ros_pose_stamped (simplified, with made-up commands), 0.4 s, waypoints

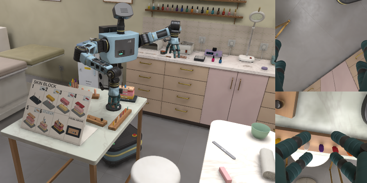R 539 -376 103, 0 1 -100, -66 75 1, 28, tips 19 -22 131, 19 22 131, -19 22 131, -19 -22 131. L 424 236 328, 0 0 -100, -97 26 0, 112, tips 19 66 131, 19 -66 131, -19 -66 131, -19 66 131. Base. Camera 1664 -1105 809, -71 57 -41, 62 79 4
right_pose: {position: {x: 0.5385, y: -0.3755, z: 0.1026}, orientation: {x: 0.352, y: -0.936, z: -0.006, w: 0.000}}
right_gripper: {position: 0.0280}
right_thumb: {thumb_x: 0.0186, thumb_y: -0.0223, thumb_z: 0.1309}
right_index: {index_x: 0.0186, index_y: 0.0219, index_z: 0.1312}
right_middle: {middle_x: -0.0186, middle_y: 0.0219, middle_z: 0.1307}
right_ring: {ring_x: -0.0186, ring_y: -0.0217, ring_z: 0.1307}
left_pose: {position: {x: 0.4243, y: 0.2365, z: 0.3285}, orientation: {x: -0.610, y: 0.793, z: -0.001, w: 0.000}}
left_gripper: {position: 0.1117}
left_thumb: {thumb_x: 0.0186, thumb_y: 0.0661, thumb_z: 0.1310}
left_index: {index_x: 0.0186, index_y: -0.0661, index_z: 0.1310}
left_middle: {middle_x: -0.0186, middle_y: -0.0661, middle_z: 0.1310}
left_ring: {ring_x: -0.0186, ring_y: 0.0661, ring_z: 0.1310}
base: {forward: 0.0000, left: 0.0000, turn_left: 0.000}

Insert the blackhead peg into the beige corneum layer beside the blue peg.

right_pose: {position: {x: 0.5613, y: -0.4619, z: 0.0677}, orientation: {x: 0.354, y: -0.935, z: 0.000, w: -0.001}}
right_gripper: {position: 0.0278}
right_index: {index_x: 0.0186, index_y: 0.0220, index_z: 0.1312}
right_middle: {middle_x: -0.0186, middle_y: 0.0220, middle_z: 0.1307}
right_ring: {ring_x: -0.0186, ring_y: -0.0218, ring_z: 0.1306}
left_pose: {position: {x: 0.4244, y: 0.2361, z: 0.3285}, orientation: {x: -0.610, y: 0.793, z: -0.001, w: 0.000}}
base: {forward: -0.0001, left: 0.0001, turn_left: 0.000}
